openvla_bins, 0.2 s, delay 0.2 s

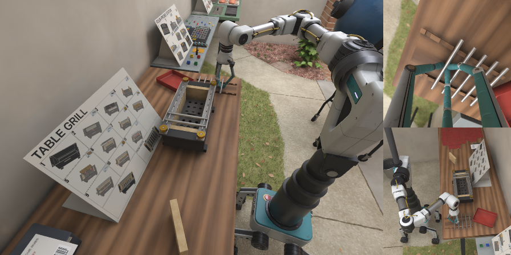R 164 -236 1083, -3 70 71, -98 -17 13, 5, tips 0 -14 200, 5 4 199, -5 4 200. Base. Camera 1462, 3 -71 -70

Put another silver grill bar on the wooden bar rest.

128 128 128 128 128 128 37 128 124 128 134 131 129 122 131 129 128 128 128
